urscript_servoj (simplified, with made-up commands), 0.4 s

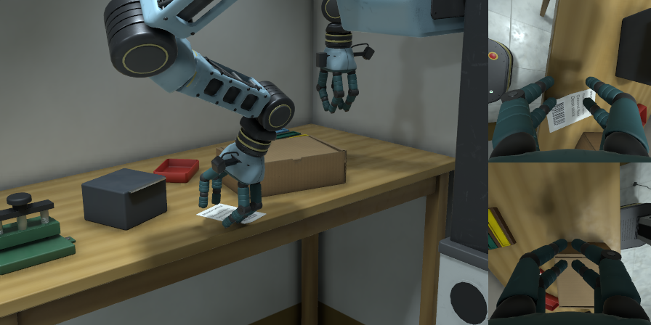R joints 50 41 -58 79 59 -86 -138, 533 -266 951, 3 -1 -100, -98 21 -3, 5, tips 19 -10 131, 19 11 131, -19 10 131, -19 -11 131. L joints 54 32 -107 102 25 -78 -72, 397 147 833, 37 22 -90, 88 23 42, 44, tips 18 30 131, 19 -30 131, -19 -29 131, -19 29 131. Torso joints 841. Base. Camera -599 816 1274, 78 -56 -28, -59 -81 -2
right: servoj([0.8693, 0.7110, -1.0036, 1.3755, 1.0337, -1.5082, -2.4036])
right: rq_move(244)
right: set_thumb([0.019, -0.010, 0.131])
right: set_index([0.019, 0.011, 0.131])
right: set_middle([-0.019, 0.010, 0.131])
right: set_ring([-0.019, -0.011, 0.131])
left: servoj([0.9404, 0.5656, -1.8629, 1.7776, 0.4395, -1.3539, -1.2593])
left: rq_move(154)
left: set_thumb([0.018, 0.030, 0.131])
left: set_index([0.019, -0.030, 0.131])
left: set_middle([-0.019, -0.029, 0.131])
left: set_ring([-0.019, 0.029, 0.131])
set_torso([0.841])
set_base([0.000, 0.000, 0.0000])

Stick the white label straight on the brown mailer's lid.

right: servoj([0.8699, 0.7097, -1.0034, 1.3695, 1.0346, -1.5066, -2.4080])
right: set_thumb([0.019, -0.011, 0.132])
left: servoj([0.9556, 0.5816, -1.8202, 1.7560, 0.5519, -1.2933, -1.3250])
left: set_middle([-0.019, -0.025, 0.130])
left: set_ring([-0.019, 0.030, 0.131])
set_base([0.000, 0.000, 0.0001])
